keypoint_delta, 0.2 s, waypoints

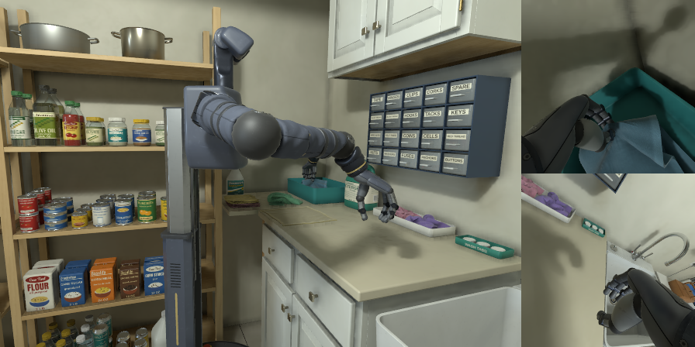R 315 224 801, -1 100 0, 100 1 -4, 31, tips 15 24 124, 21 70 125, 4 70 125, -13 70 122, -28 72 109. L 329 286 1842, 11 99 3, 28 0 -96, 1, tips 14 -40 123, 21 -58 124, 4 -56 127, -13 -52 122, -28 -54 109. Base. Camera 1286, 0 13 99, 100 -1 0

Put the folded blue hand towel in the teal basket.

R500500500504500499495500500t500500500i500500500m500500500r500500500l500501500 L494514513503498508505498500t503490496i500504498m500506497r500500500l500499500 B500500500
